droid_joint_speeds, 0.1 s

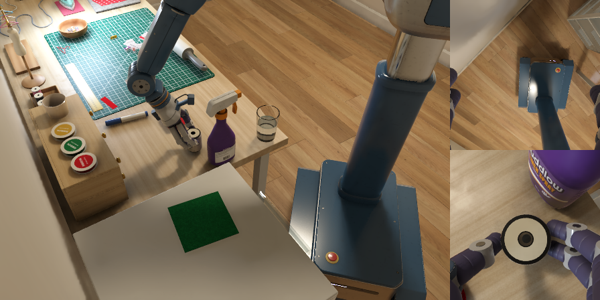R joints 93 70 61 1 -59 -86, 247 -590 56, -14 46 -88, 96 28 0, 40, tips 0 -28 145, 12 29 147, -12 28 146. L joints 158 0 93 0 -64 90, 547 225 486, 0 0 -100, 0 -100 0, 126, tips 0 75 145, 12 -74 147, -12 -74 147. Torso joints 838. Camera 1030 -306 859, -67 -16 -72, -23 97 0

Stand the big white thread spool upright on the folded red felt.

[0.52, 0.31, 0.05, -0.87, -0.17, 0.09, 0.80, 0.000, 0.000, 0.000, 0.000, 0.000, 0.000, 0.000, 0.000, 0.000, -0.02, -0.01, -0.02, 0.00, -0.01, 0.00, 0.00, 0.000, 0.000, 0.000, 0.000, 0.000, 0.000, 0.000, 0.000, 0.000, 0.000]
